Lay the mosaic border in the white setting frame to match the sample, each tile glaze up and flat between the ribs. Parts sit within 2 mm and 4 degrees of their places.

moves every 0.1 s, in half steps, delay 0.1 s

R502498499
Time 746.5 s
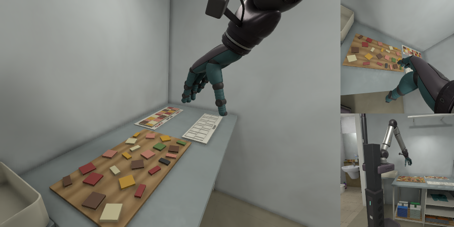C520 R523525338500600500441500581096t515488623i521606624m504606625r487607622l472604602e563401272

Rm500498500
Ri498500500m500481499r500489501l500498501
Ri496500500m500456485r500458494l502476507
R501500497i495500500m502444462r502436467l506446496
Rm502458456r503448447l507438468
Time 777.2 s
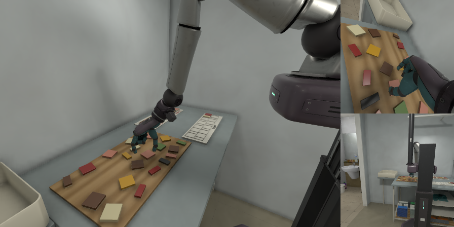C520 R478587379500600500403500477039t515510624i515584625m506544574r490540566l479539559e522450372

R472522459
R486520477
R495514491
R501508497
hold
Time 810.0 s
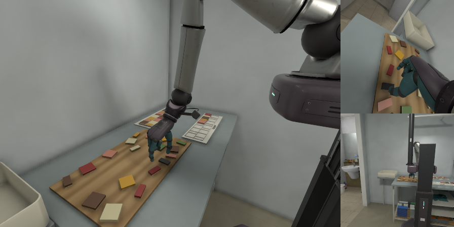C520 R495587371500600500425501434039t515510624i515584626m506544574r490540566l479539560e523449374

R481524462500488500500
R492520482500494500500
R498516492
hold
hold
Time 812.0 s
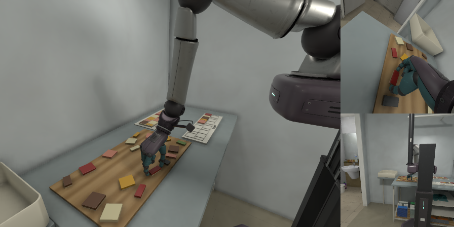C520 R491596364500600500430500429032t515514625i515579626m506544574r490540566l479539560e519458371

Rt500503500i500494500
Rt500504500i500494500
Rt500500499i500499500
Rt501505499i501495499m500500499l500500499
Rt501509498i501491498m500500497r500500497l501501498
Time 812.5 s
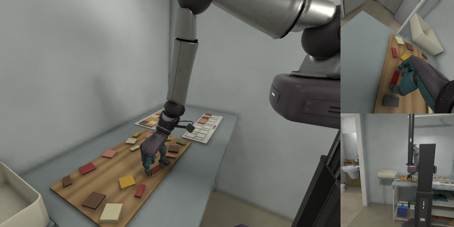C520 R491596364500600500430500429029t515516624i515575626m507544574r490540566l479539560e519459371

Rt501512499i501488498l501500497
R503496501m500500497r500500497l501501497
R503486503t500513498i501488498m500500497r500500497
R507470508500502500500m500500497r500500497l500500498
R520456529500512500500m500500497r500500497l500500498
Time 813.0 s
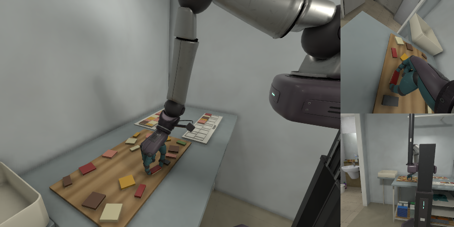C520 R491595365500600500430500429026t515518624i515574625m507544570r490540562l479540556e519458371

R537450555500522500500
R551456585500532500500t501512498i502488498m500500497r500501497l500501498e525460538
R561464602500536500500e526470548
R566474611500538500500e527480556
R566480613500538500500m500500497r499501498l500501498e529488562
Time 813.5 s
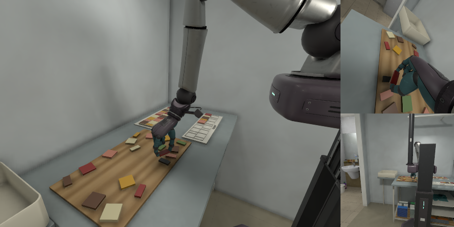C520 R500585380500600500417500444026t515518624i515574625m507544566r490541558l479540553e524449377

R566484613500538500500e532494565
R566488613500538500500e531498563
R568492612500538500500m500501499r500502499e531502563
R568494612500538500500e531508562
R568496612500538500500
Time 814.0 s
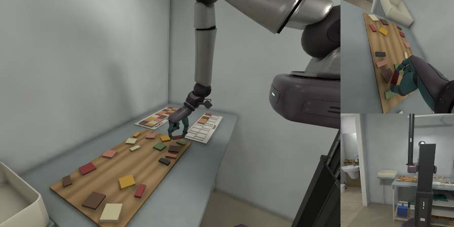C520 R514583406500600500404500471027t515518624i515574625m507545563r490542556l478541551e531447391

R566498613500538500500
R567500615500538500500
R566502613500538500500
R566504613500538500500
R566506611502538499500
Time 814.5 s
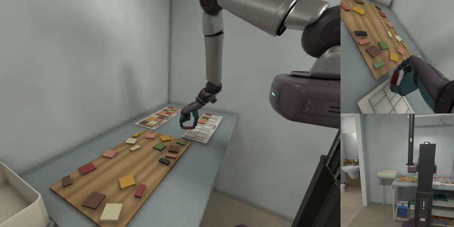C520 R529583432500600499400500501027t515518624i515574625m507545563r490543556l478541551e539450405

R568508612502538499500
R566510611502538499500
R565514609500538500500
R562516606500536500500e535536543
R557520593500534500500
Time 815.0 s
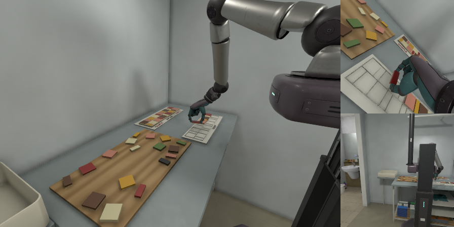C520 R543585457500600499405500530027t515518624i515574625m507545563r490543556l478541551e549455418

R546522578502528499500
R535524556502522499500
R526522540502514499500
R516520522
R508514510
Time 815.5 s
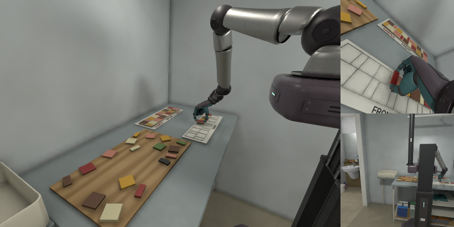C520 R552591472500600499412500547027t515518624i515574625m507545563r490543556l478541551e555463425

hold
hold
Rt502512499
hold
hold
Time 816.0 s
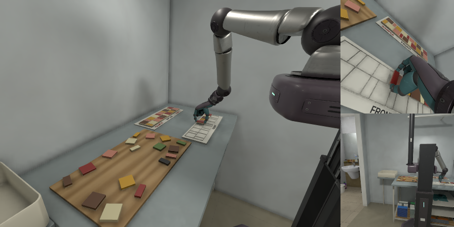C520 R553592473500600500412500547027t515518624i515574625m507545563r490543556l478541551e556465426

hold
hold
R499498496
hold
hold
hold
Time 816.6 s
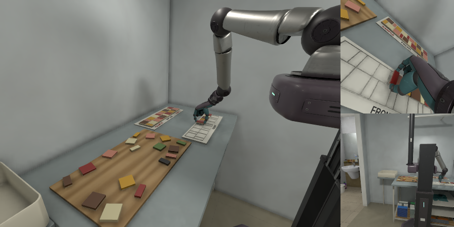C520 R552592473500600500412500547027t516518625i515574625m507545563r490543556l478541551e555464425

R501504497
R501510496501498502500
R501512496
R501510497
hold
R502502499
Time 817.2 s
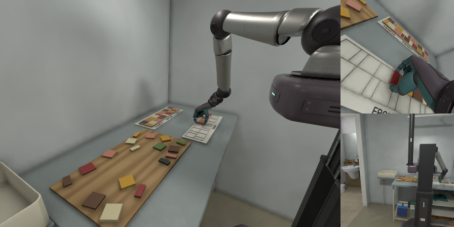C520 R552594472500600500411500546027t516518625i515574625m507545563r490543556l478541551e556466426

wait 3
R501500497t500506499i500494499
R501502497t500499500i500499500
Rt500498500i500502500
Rt500496500i500504500
Rt500492500i500510500m500499503r500499502l500499501
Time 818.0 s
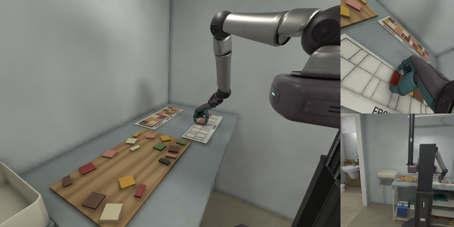C520 R552595472500600500411500546029t516516625i515575626m507545563r490543556l478541551e556467426

R502494499m500499507r500496503l500499504
R499482498t500496500i500505500m500498507r500499505l500499503
R494468496500498500500m500499507r500499503l501499506
R472456480500496500500t500501500m500500505r500501505l501499504
R447450465500492500500r500499505l501499504
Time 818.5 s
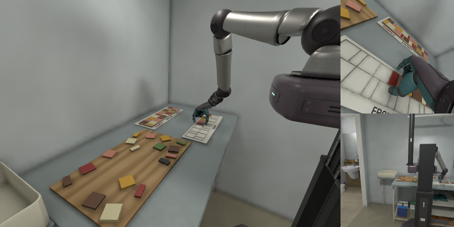C520 R552592472499600500411500546040t515509625i515584626m507543570r490541560l478540555e556465426

R418452449500490500500m500501502r500499505l500500502
R401462440500490500500r500500502
R392472432500490500500r500500501l500500501
R389480431500488500500
R389484431500488500500e449480439
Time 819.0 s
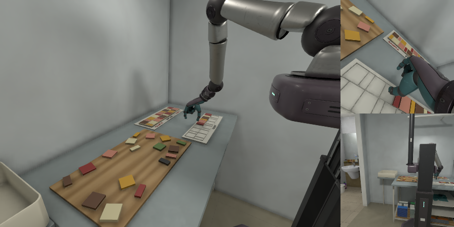C520 R534583462500600500408500540039t515510625i515584626m507544574r490540566l478539559e547454416

R389488431500488500500
R389492431500488500500
R389494431500488500500
R390498433500488500500
R390500433500488500500
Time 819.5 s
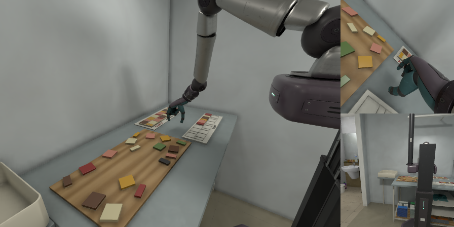C520 R509581446500600500405500531039t515510625i515584626m507544574r490540566l478539560e537451403

R390502433500490500500
R390504433500490500500
R390508433501488502500e465522457
R390510433501488502500
R392516432500488500500
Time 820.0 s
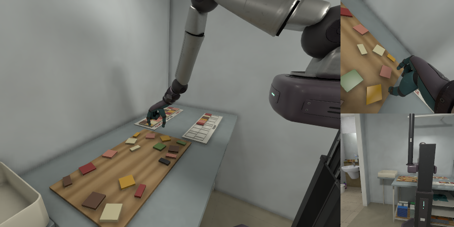C520 R484582431500600500403500523039t515510625i515584626m507544574r490540566l478539560e530452393

R397518437500490500500
R410522443501490502500
R424524455501492502500
R447528467
R464526480500496500500
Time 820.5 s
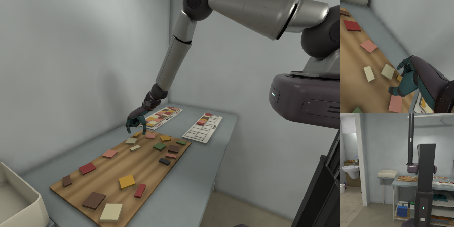C520 R462587417500600500401500515039t515510625i515584626m507544574r490540566l478539560e524460387

R484522488
R494516496
R500508500501500502500
R502502499
hold
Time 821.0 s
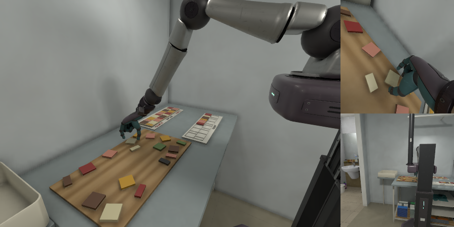C520 R457592415500600500401500513039t515510625i515584626m507544574r490540566l478539560e523465387

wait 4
R504498501
hold
R505498503
hold
hold
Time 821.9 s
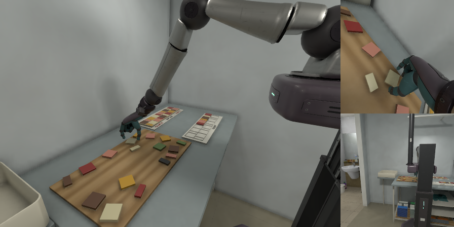C520 R457592415500600500401500513039t515510625i515584626m507544574r490540566l478539560e523465387

hold
R502514499t500503500i500495500
R504526499
R504526499t499503500i500495500
Rt499503500i500495500
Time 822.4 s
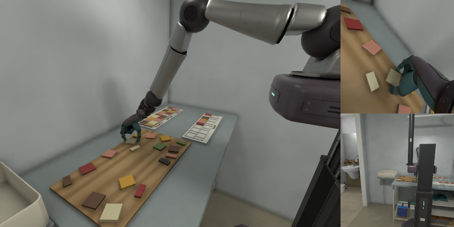C520 R457595415500600500401500513035t516512625i515580626m507544574r490540566l478539560e522467387

Rt500503500i500495500
Rt500503500i500495500
Rt500504500i500494500
Rt500505500i500494500
Rt500502499i500497499
Rt501506499i501494499m500500499r500500499l500500499
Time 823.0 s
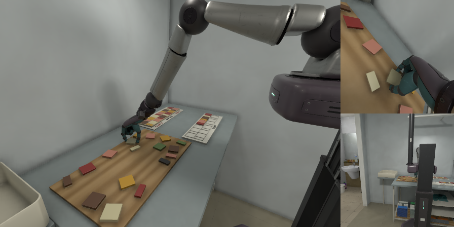C520 R457596415500600500401500513029t515515625i515573626m507544574r490540566l478539560e522469387

Rt501510498i502490497m500500497r500500497l501500497
R503496501t501512499i502488498
R504484501t500513499i501488498m500500497r500500497
R509470503m500500497r500500497l501500497
R533454517500504500500t501513498m500500497e510454497
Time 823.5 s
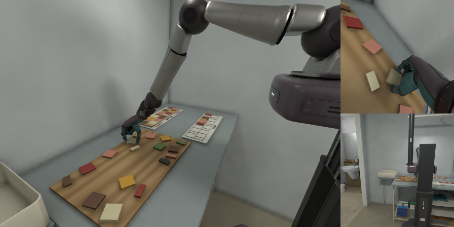C520 R457595415500600500401500513027t515516625i516572625m507544571r490540563l479539557e522468387

R563448532500508500500t501512498m500500497r500500497e515442499
R591450546500512500500m500500497r500500497l500500498e520442508
R608460555500512500500e524448515
R617472561500514500500m500500497r500501498l500501498e524460524
R620480564500514500500e526470529
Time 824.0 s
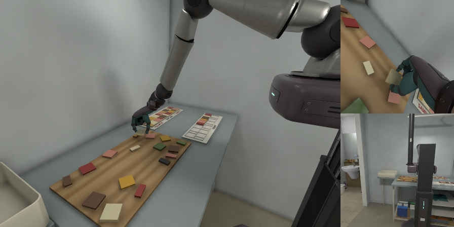C520 R471585422500600500402500519027t515517625i515573626m507544566r491540559l479539553e525456388

R620486564500514500500e526480536
R620492564499512498500m500501498r499501499l500501499e528486541
R621494562499512498500e529492545
R621498562498512501500e531498549
R621500562498514501500r500501499l500501499
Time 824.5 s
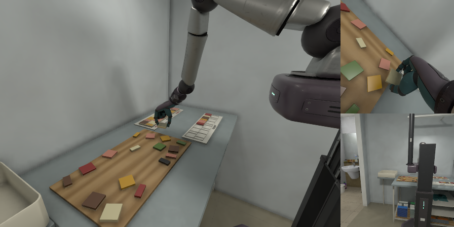C520 R497582437500600500404500529027t515517624i515573626m507545563r490541557l479541552e531451395

R620504564500514500500
R619506562500514500500
R619510562500512500500
R618514560500512500500
R614518560499512498500
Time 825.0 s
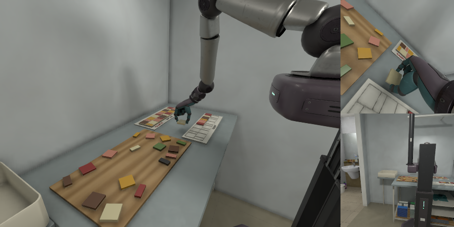C520 R524583451499600500408500539027t515517624i515573626m507545563r490542556l478542551e540453408

R601522553500512500500
R586526544500510500500e533538544
R563526532500508500500
R543526522
R525520513
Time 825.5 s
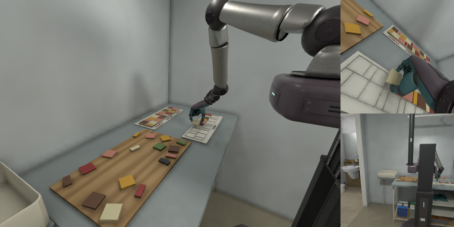C520 R545589463500600500411500546027t515517624i515573626m507545563r490542556l478542551e548460419

R514516504502502499500
hold
hold
hold
hold
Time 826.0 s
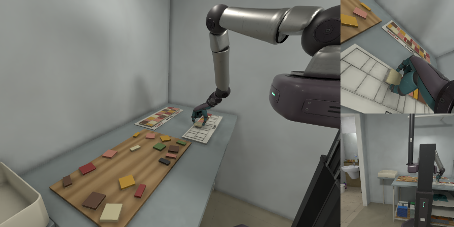C520 R548592464500600500412500548027t515517624i515573626m507545563r490542556l478542551e550463421

hold
R499498498
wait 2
R499504498
R499510498500498500500
R499512498
R500510500
hold
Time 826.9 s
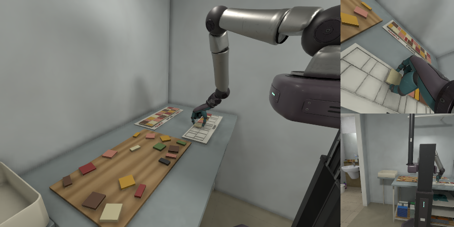C520 R548594464500600500412500547027t515517624i515573626m507545563r490542556l478542551e550465421

R501504497
hold
R501500497
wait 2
R501500497t501506499i501494499
R501502497t500499500i500499500
Rt500498500i500502500
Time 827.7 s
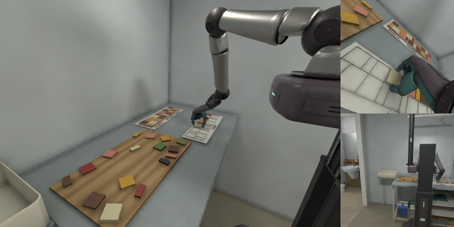C520 R548595464500600500412500547028t515516624i515573626m507545563r490542556l478542551e550465422

Rt500496500i500504500
Rt500490500i500511500m500499503r500499502l500499501
R504498499t500489500m500499507l501497503
R501486497t501490500i500506500m500498507r500499506l500499504
R497470490m500499507l500499503
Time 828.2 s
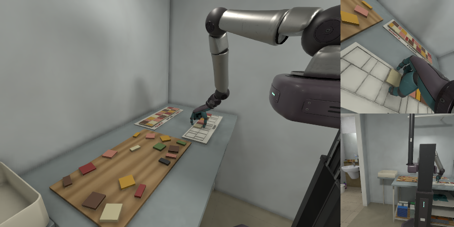C520 R548595464500600500412500547042t515507624i515584626m507544567r490541558l479540553e550465422

R479456469501504502500t500502500m500500505l500501504
R462450441500510500500t500505500r500500502l501499504
R442456414500514500500r500500502l501499504e451442434
R431464398500516500500r500500502e443450422
R429474391500516500500m499500501r500500502e437460411
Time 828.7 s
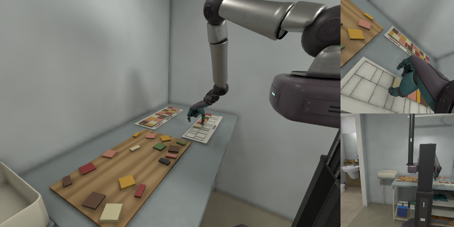C520 R540586453500600500415500552040t515509624i515584626m507544573r490541564l479539559e545456415

R429480391500516500500r500500502e440468406
R428486389500516500500e440474400
R426488389500514500500e445478394
R426492389498514501500e446484385
R426492389500516500500e452488377
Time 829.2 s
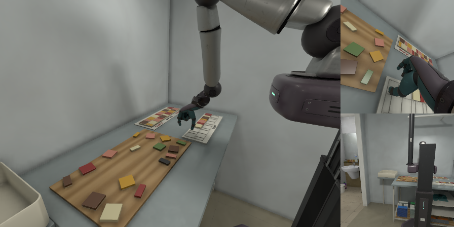C520 R523582429500600500422500562040t515510624i515584626m506544574r490541566l479539559e532448393

R426494389500516500500e457490369
R426496389500516500500e466494362
R427500391500516500500
R427500391500516500500
R427502391500516500500
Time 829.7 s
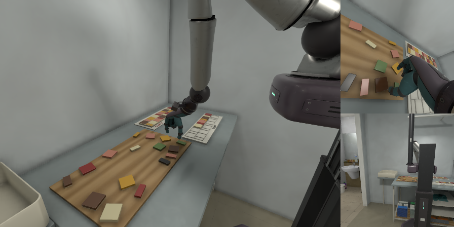C520 R506581404500600500430500572040t515510624i515584626m506544574r490541566l479539559e523446364

R427502391500516500500
R427506391500516500500
R427506391500516500500
R427508391500516500500
R427510391500516500500
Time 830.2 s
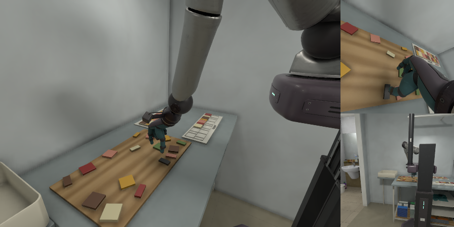C520 R490583380500600500440500580039t515510624i515584626m506544574r490541566l479539559e524451328

R426514389500516500500e584626313
R429516391501514502500e590640344
R437520405501514502500e577626393
R449522422500512500500
R463526445500508500500
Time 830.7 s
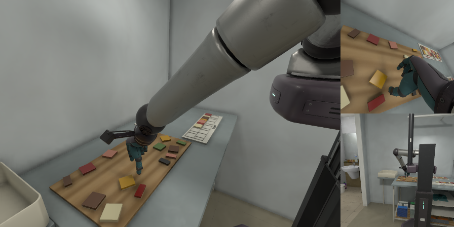C520 R474586356500600500450500586040t515510624i515584626m506544574r490541566l479539559e541476291

R475526462500504500500
R487522479
R497516490
R502508499
hold
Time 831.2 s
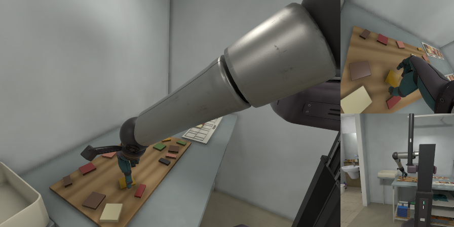C520 R469592349500600500452500588040t515510624i515584626m506544574r490541566l479539559e545488287

hold
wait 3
R503498503
hold
hold
hold
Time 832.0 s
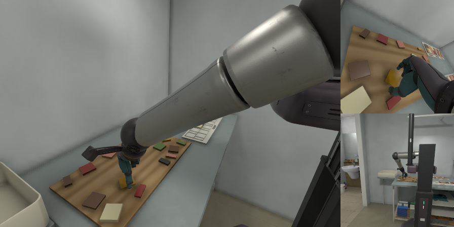C520 R469592350500600500452500588040t515510624i515584626m506544574r490541566l479539559e545488287

R504512501500502500500t500505500i500496500
R504524501
R503524503
R503512501t500504500i500495500e506520498
Ri500495500e504510499
Rt500503500i500495500
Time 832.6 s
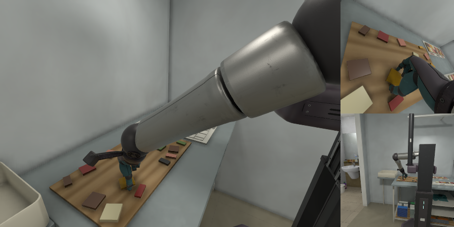C520 R469596350500600500453500588032t515515624i515580626m506544574r490541566l479539559e545492287

Rt500504500i500494500
Rt500504500i500494500
Rt500501500i500498499
Rt500505500i500494499m500500499r500500499l500500499
Rt500509499i501490498m501500497r500500497l500500498
R503496501t501512498i501488498l501500497
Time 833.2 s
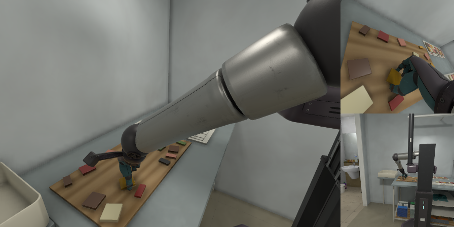C520 R469596350500600500453500588028t515517625i515575625m506543574r490541566l479539559e545492287

R503484503m500500497r500500497
R507470508t500512498i501487498m500500497r500500497l501501497
R523456531500496500500m500500497
R541450556500490500500m500500497r500500497l500500498
R559454584500486500500t501512498m500500497r500500497l500500498
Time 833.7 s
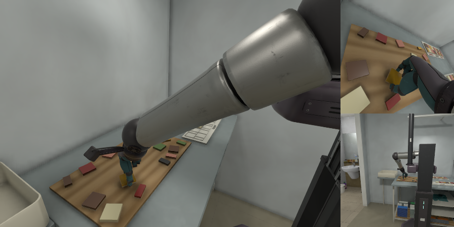C520 R470592351500600500452500588026t515518624i515574625m506544569r490540561l479540555e544488287

R570464599500484500500
R579474607500484500500m500500497r500501497l500501498
R579478609500482500500
R579482607500482500500
R576486606501482502500m500501498r499501499l500501499
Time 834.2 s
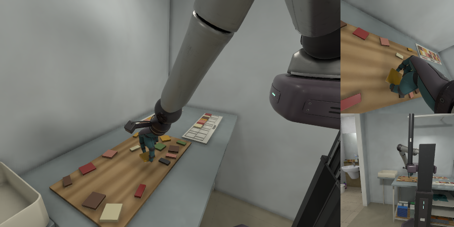C520 R485584373501600500442500582026t515518624i515574625m506544565r491541557l479540552e528458312

R578490605501482502500
R578492605498482501500
R579494607498482501500t500512498r500502499l500501499
R577496607498484501500e509492657
R579500607498484501500e518500646
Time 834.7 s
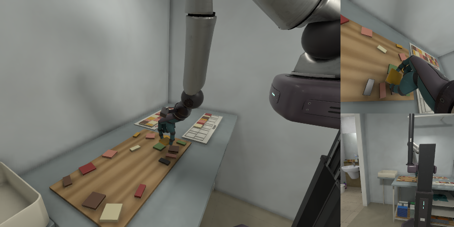C520 R502582397500600500431500572026t515518624i515574625m506545563r490542556l478542551e522446354

R579502607498482501500
R581504608500482500500
R582506610500482500500
R579508609500482500500
R579510607500484500500e557520616
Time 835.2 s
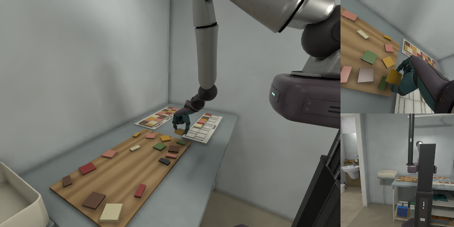C520 R519583421500600500422500562026t515518624i515574626m506545563r490543556l478542551e528447386

R576514606500484500500e557528604
R575518602500484500500e558532595
R568522592498484501500e554536583
R556522576500486500500
R543522555500490500500
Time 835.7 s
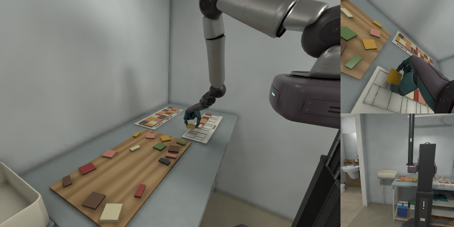C520 R534586443500600500415500553026t515518624i515574626m506545563r490544556l478542551e541453409

R529522537
R518518522501498502500
R509514510
R503508503
hold
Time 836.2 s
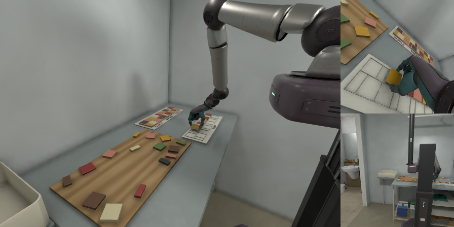C520 R542591453500600500412500548026t515518624i515574626m506545563r490544556l478542551e546459417

R502500499
hold
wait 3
R499498496
hold
hold
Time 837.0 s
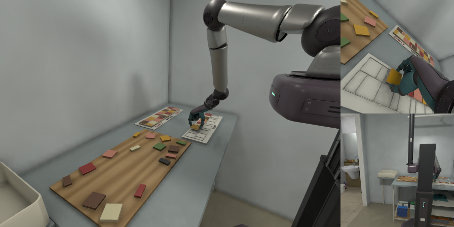C520 R542592453500600500412500548026t515518624i515574626m506545563r490543556l478542551e546460417

hold
R501506497
R503510497
R503512497
R502508499
R502506499
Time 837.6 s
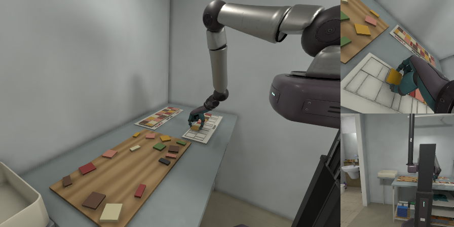C520 R542594453500600500412500548026t515518624i515574626m506545563r490543556l478542551e546461417

hold
hold
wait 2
R500502500t500506499i501494499
Rt500501500i500499500
Rt500498500i500502500
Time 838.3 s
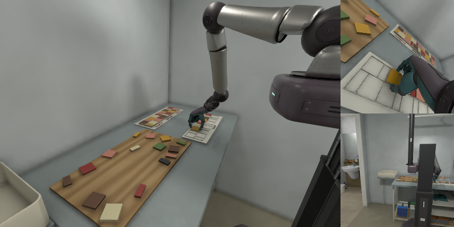C520 R542595453500600500412500548027t515518624i515574626m506545563r490544556l478542551e546463418

R501500497t500496500i500504500
R501498497t500491500i500510500m500499503r500499502l500499501
R501494497m500500506r500496504l501497503
R501482497t500496500i500505500m500500506r500499505l500499504
R498468494m500500506r500497505l501498504
